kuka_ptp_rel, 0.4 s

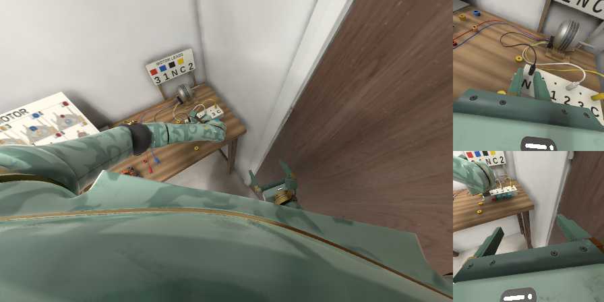R joints -37 -1 -10 119 56 -23 114, 311 -98 131, 84 42 -34, 49 -86 15, 110. L joints 47 17 -87 62 37 -115 -17, 509 274 64, 46 74 -49, 85 -53 -1, 22. Torso joints 458. Base. Camera 93 12 674, 43 9 -90, 19 -98 0

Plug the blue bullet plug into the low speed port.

R: PTP_REL {A1 -0.04, A2 -0.07, A3 0.09, A4 0.19, A5 -0.03, A6 -0.22, A7 0.15}
L: PTP_REL {A1 -1.35, A2 14.02, A3 6.39, A4 24.14, A5 12.86, A6 -3.24, A7 -3.25}
SET_torso({t1 -0.9})
